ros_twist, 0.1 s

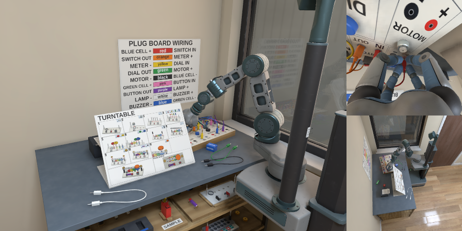R 614 179 68, 45 34 -82, 3 92 40, 17, tips 0 -18 158, 18 0 157, 0 18 157, -17 0 157. Base. Camera -468 866 610, 81 -49 -33, -51 -86 2

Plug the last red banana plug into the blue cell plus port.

twist: {linear: {x: 0.000, y: 0.000, z: 0.000}, angular: {x: 0.00, y: 0.00, z: 0.00}}
gripper: {position: 0.002}
thumb: {thumb_x: 0.000, thumb_y: 0.000, thumb_z: 0.000}
index: {index_x: 0.000, index_y: 0.000, index_z: 0.000}
middle: {middle_x: 0.000, middle_y: 0.000, middle_z: 0.000}
ring: {ring_x: 0.000, ring_y: 0.000, ring_z: 0.000}
cmd_vel: {linear: {x: 0.000, y: 0.000}, angular: {z: 0.00}}
